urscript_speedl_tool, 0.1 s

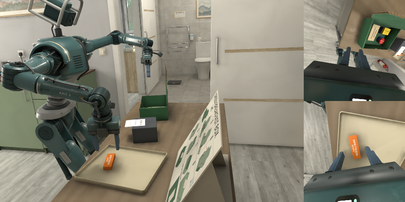R -196 445 834, -2 98 19, 100 2 1, 65. L -43 339 1561, -2 94 -34, -1 -34 -94, 24. Base. Camera 522, -2 31 95, 100 6 0

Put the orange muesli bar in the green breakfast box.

speedl(in_tool([-0.023, 0.003, 0.098, -0.03, -0.03, 0.04]), a=5) # right
rq_move(146) # right
speedl(in_tool([0.000, 0.000, 0.000, 0.00, 0.00, 0.00]), a=5) # left
rq_move(199) # left
set_base([0.000, 0.000, 0.00])
